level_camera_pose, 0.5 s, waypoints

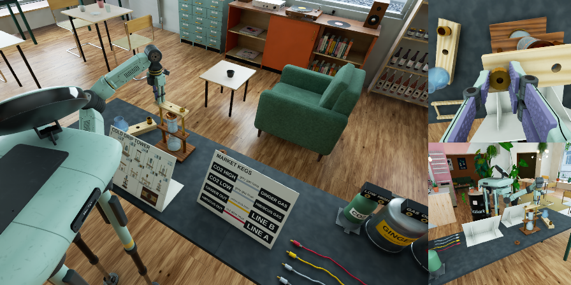R -262 725 1080, 0 100 0, 78 0 -63, 25. Base. Camera 1073, 3 69 72, 100 -5 0
R434681520500600500578500437025 B500500500

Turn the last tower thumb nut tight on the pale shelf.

R435681520500600500483500401014
